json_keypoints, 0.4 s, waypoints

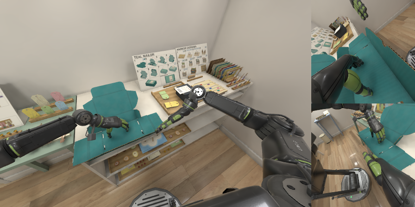R 319 -168 964, -75 14 -65, 42 86 -30, 28, tips 56 104 75, 27 144 96, 4 150 106, -18 145 97, -39 121 88. L 468 122 856, 1 -1 -100, -26 97 -1, 84, tips 14 3 125, 21 -96 126, 4 -96 125, -12 -98 121, -27 -98 106. Base. Camera 101 -19 1404, 71 -16 -69, -22 -98 0
{"right": {"points": [409.2, -184.7, 1041.6, 309.1, -188.9, 971.2, 329.4, -147.6, 956.5], "thumb": [55.7, 103.8, 74.6], "index": [26.7, 143.9, 96.3], "middle": [4.3, 150.2, 106.1], "ring": [-17.7, 145.2, 97.4], "little": [-39.1, 121.0, 87.8]}, "left": {"points": [466.2, 123.2, 976.4, 454.2, 172.6, 855.9, 481.1, 72.0, 856.9], "thumb": [13.6, 3.0, 124.7], "index": [20.9, -96.2, 125.6], "middle": [4.3, -96.1, 124.8], "ring": [-12.4, -97.7, 121.4], "little": [-27.5, -98.3, 105.5]}, "base": [0.0, 0.0, 0.000]}

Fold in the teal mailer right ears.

{"right": {"points": [411.3, -184.7, 976.5, 309.3, -187.2, 909.0, 329.7, -146.4, 893.7], "index": [27.0, 144.1, 97.1], "middle": [4.3, 152.6, 102.7], "ring": [-17.7, 145.2, 97.5], "little": [-39.5, 123.0, 84.9]}, "left": {"points": [464.7, 125.4, 966.4, 451.6, 174.7, 846.2, 478.2, 75.1, 846.6], "thumb": [14.8, 1.8, 125.3], "middle": [3.6, -96.3, 125.7], "ring": [-12.4, -97.5, 121.4], "little": [-27.3, -98.3, 105.5]}, "base": [0.0, 0.1, 0.000]}
